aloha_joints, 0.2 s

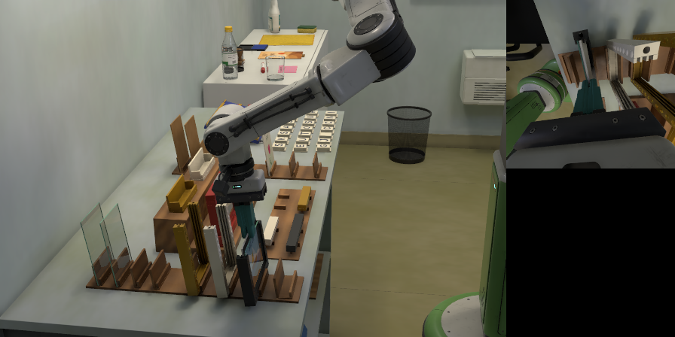R joints -108 80 122 100 -73 -69 88, 499 327 134, -13 0 -99, 99 5 -13, 2. Torso joints 557. Base. Camera 187 1586 778, 21 -91 -37, -98 -22 -3
[-1.892, 1.398, 2.130, 1.751, -1.268, -1.201, 1.537, 0.02, 0.557, 0.000, 0.000, 0.000]

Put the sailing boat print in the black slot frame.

[-1.889, 1.401, 2.132, 1.751, -1.272, -1.199, 1.535, 0.04, 0.557, 0.000, 0.000, 0.000]
